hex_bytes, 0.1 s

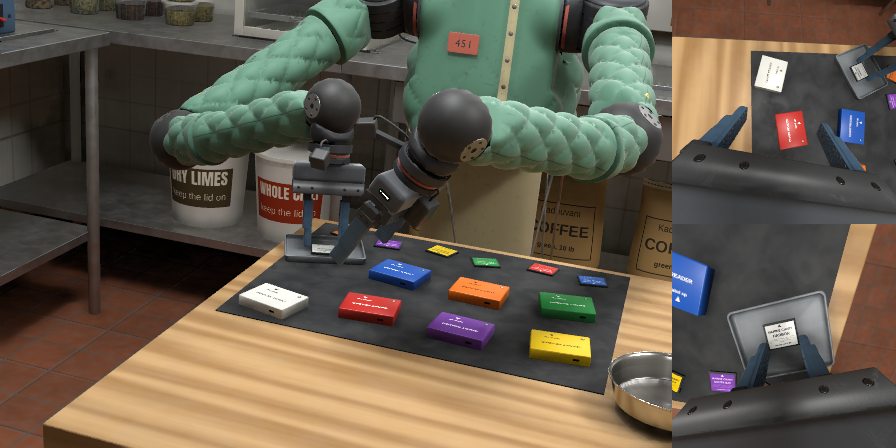R 16 523 1469, 0 98 -19, -100 -1 -5, 42. L 64 431 1208, -45 84 30, 56 0 83, 98. Camera 542, 2 32 95, 100 -7 0

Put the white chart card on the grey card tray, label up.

808802803800800800B4E7F88077FA7F87F8816158
